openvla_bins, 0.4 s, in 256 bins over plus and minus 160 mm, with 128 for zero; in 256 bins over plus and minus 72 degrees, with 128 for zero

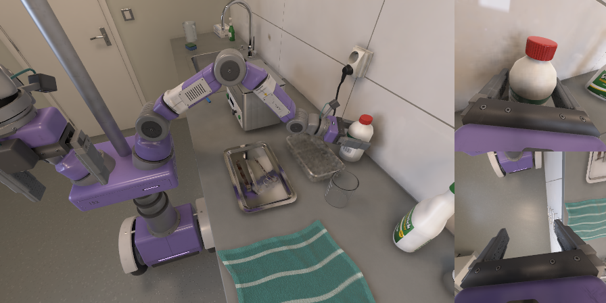R -259 51 344, 9 71 70, 96 -24 12, 94. L 462 -52 716, 96 25 -12, -26 70 -67, 86. Camera 598, -8 -71 -70

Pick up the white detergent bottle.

128 128 128 128 128 128 255 131 128 128 128 128 128 209
